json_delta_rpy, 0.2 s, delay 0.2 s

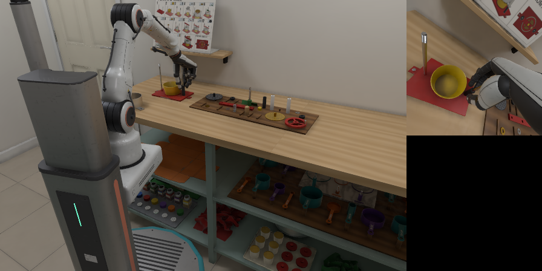R 750 -8 934, -6 3 -100, 93 -35 -6, 23, tips 22 45 176, 34 89 178, 9 89 178, -14 58 91, -31 56 81. Base. Camera -795 -582 1495, 84 25 -48, 27 -96 -3

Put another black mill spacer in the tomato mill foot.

{"arm": {"position": {"x": -1.7, "y": -10.6, "z": 22.4}, "little": {"little_x": 1.1, "little_y": -0.1, "little_z": 0.3}}}
